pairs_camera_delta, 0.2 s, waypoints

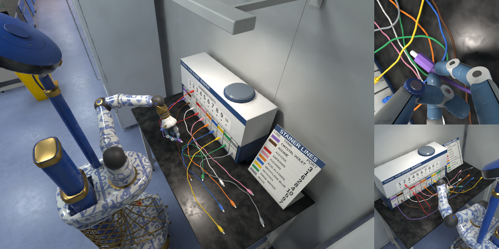R -62 82 1246, 40 84 37, -63 -4 78, 14, tips 0 28 102, 9 1 144, -9 1 144. Base. Camera 1892, -3 -71 -70

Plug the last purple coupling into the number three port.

position x=+14 y=-71 z=+30 rotation rx=-0.4 ry=-12.4 rz=-12.3 grip=-14 thumb thumb_x=+0 thumb_y=+0 thumb_z=+0 index index_x=-14 index_y=-1 index_z=-8 middle middle_x=+14 middle_y=-1 middle_z=-8 | base forward=+0 left=+0 turn_left=+0.0
